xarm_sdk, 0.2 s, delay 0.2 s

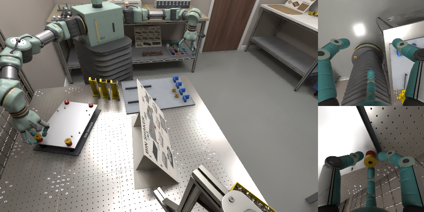R 491 -641 89, 0 1 -100, -26 -96 -1, 35, tips 0 -26 147, 22 13 146, -22 13 147. L 487 424 178, 0 1 -100, 97 -23 0, 94, tips 0 55 146, 47 -27 147, -47 -27 147. Base. Camera 1191 -610 767, -49 53 -69, 70 72 6
right.set_servo_cartesian([490.7, -640.8, 88.5, -179.5, 0.3, -15.3])
right.set_gripper_position(208)
right.move_thumb(0.0, -25.6, 146.5)
right.move_index(22.0, 12.7, 146.4)
right.move_middle(-21.8, 12.7, 146.8)
left.set_servo_cartesian([487.2, 423.7, 178.4, 179.9, -0.4, 76.8])
left.set_gripper_position(560)
left.move_thumb(0.0, 55.3, 146.5)
left.move_index(47.3, -27.4, 146.5)
left.move_middle(-47.1, -27.3, 146.7)
base.move(0.0, 0.0, 0.0)

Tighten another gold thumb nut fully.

right.set_servo_cartesian([491.5, -640.3, 88.3, -179.4, 0.4, 26.2])
right.set_gripper_position(124)
right.move_thumb(0.0, -19.6, 146.1)
right.move_index(15.4, 9.3, 146.5)
right.move_middle(-15.6, 9.0, 146.9)
left.set_servo_cartesian([487.3, 423.7, 178.4, 179.9, -0.4, 76.8])
left.set_gripper_position(558)
left.move_index(47.9, -27.8, 146.5)
left.move_middle(-46.8, -27.4, 145.9)
